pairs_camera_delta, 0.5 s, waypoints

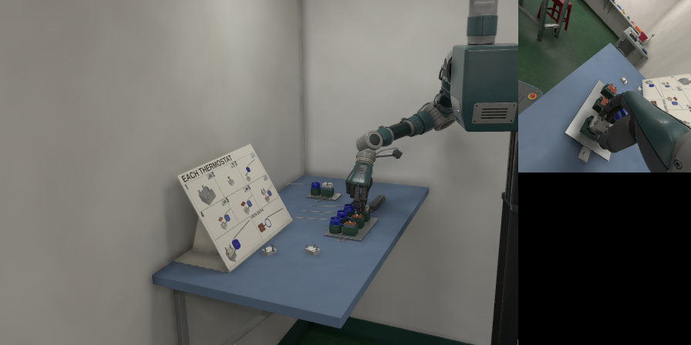R 345 110 1723, -1 97 25, -44 22 -87, 21, tips 15 28 124, 23 65 125, 6 64 125, -10 43 56, -22 42 51. Base. Camera 642, -5 -96 -27

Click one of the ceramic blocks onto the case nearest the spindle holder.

position x=-1 y=-10 z=-2 rotation rx=+0.0 ry=+0.0 rz=+0.1 grip=+11 thumb thumb_x=+0 thumb_y=-6 thumb_z=+0 index index_x=+0 index_y=+6 index_z=+0 middle middle_x=+0 middle_y=+7 middle_z=+0 ring ring_x=+0 ring_y=+0 ring_z=+0 little little_x=+1 little_y=+0 little_z=+0 | base forward=+0 left=+0 turn_left=+0.0
